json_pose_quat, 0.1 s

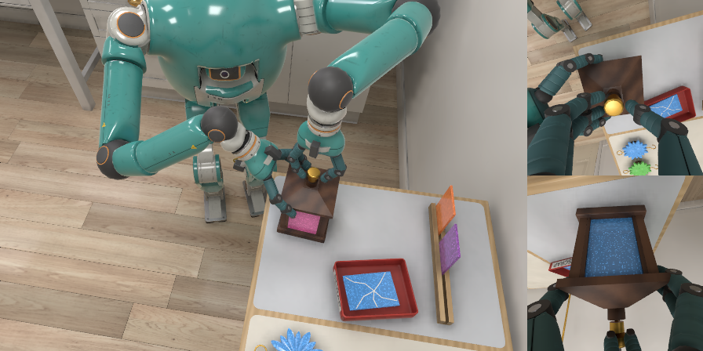R 534 102 905, 28 65 -70, -92 40 1, 110, tips 0 -66 145, 12 59 147, -12 63 147. L 549 132 975, 1 0 -100, 58 81 1, 27, tips 0 23 145, 12 -22 147, -12 -22 147. Base. Camera 1018 -67 1691, -55 11 -83, 17 98 1
{"right": {"position": [0.534, 0.102, 0.905], "rotation": [0.319, -0.503, 0.774, 0.214], "gripper": 0.110, "thumb": [0.000, -0.066, 0.145], "index": [0.012, 0.059, 0.147], "middle": [-0.012, 0.063, 0.147]}, "left": {"position": [0.549, 0.132, 0.975], "rotation": [0.005, 0.307, 0.952, 0.003], "gripper": 0.027, "thumb": [0.000, 0.023, 0.145], "index": [0.012, -0.022, 0.147], "middle": [-0.012, -0.022, 0.147]}, "base": [0.000, 0.000, 0.000]}

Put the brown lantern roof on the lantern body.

{"right": {"gripper": 0.095, "thumb": [0.000, -0.034, 0.147], "index": [0.012, 0.036, 0.149], "middle": [-0.012, 0.034, 0.149]}, "left": {"rotation": [0.006, 0.045, 0.999, -0.001], "middle": [-0.012, -0.021, 0.146]}}
